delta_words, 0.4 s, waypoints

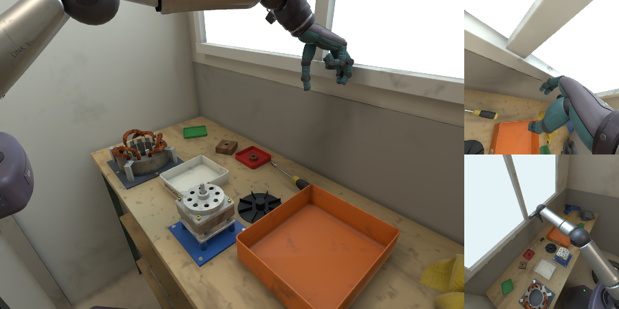R 216 186 636, 10 98 -18, 97 -6 23, 75, tips 15 2 124, 23 92 125, 6 91 125, -10 40 66, -22 39 60. Base. Camera 1360, -3 51 86, 100 5 0

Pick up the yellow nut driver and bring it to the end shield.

R left 1 down 172 away 1 tipaway 0 close 19t500509500i501491500m500490500r500501500l501500500 B500500500
